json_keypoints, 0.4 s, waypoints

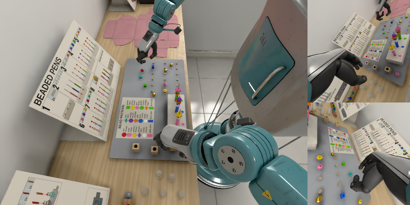R 489 -194 107, -1 0 -100, 76 65 0, 13, tips 18 27 106, 17 67 108, 6 43 74. L 392 250 213, 0 0 -100, -87 50 0, 31, tips 15 -24 124, 24 -69 126, 6 -70 125. Base. Camera 438 398 660, 2 -55 -84, -100 -3 -1
{"right": {"points": [489.7, -194.6, 227.2, 476.5, -205.2, 107.3, 501.7, -183.6, 107.2], "thumb": [17.5, 26.9, 106.3], "index": [17.2, 67.1, 108.3], "middle": [6.2, 43.1, 74.3]}, "left": {"points": [392.2, 250.0, 332.6, 370.3, 262.6, 212.6, 414.0, 237.3, 212.6], "thumb": [15.1, -24.1, 124.2], "index": [23.6, -69.4, 125.6], "middle": [6.2, -69.8, 125.4]}, "base": [0.0, 0.0, 0.000]}

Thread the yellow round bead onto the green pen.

{"right": {"points": [537.5, -293.1, 158.3, 524.6, -303.8, 38.4, 549.6, -282.3, 38.3], "thumb": [17.7, 27.2, 106.0], "index": [17.1, 67.0, 108.2], "middle": [6.2, 43.3, 73.7]}, "left": {"points": [392.3, 249.9, 332.5, 370.0, 262.8, 212.6, 414.4, 237.1, 212.5], "thumb": [15.2, -23.3, 124.4], "index": [23.6, -69.8, 125.6], "middle": [6.2, -69.8, 125.3]}}
